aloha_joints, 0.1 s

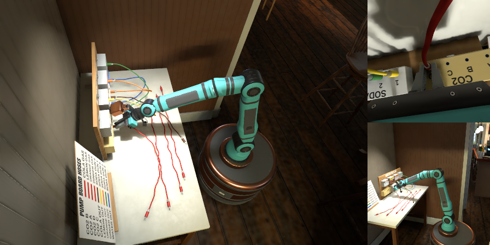R joints 13 11 105 32 11 -36, 896 -162 85, 81 -7 -58, 9 100 -1, 13. Camera 908 649 1229, -28 -52 -81, -94 31 12
[0.218, 0.187, 1.836, 0.557, 0.196, -0.630, 0.12]

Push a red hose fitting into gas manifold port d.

[0.218, 0.196, 1.827, 0.583, 0.190, -0.652, 0.00]
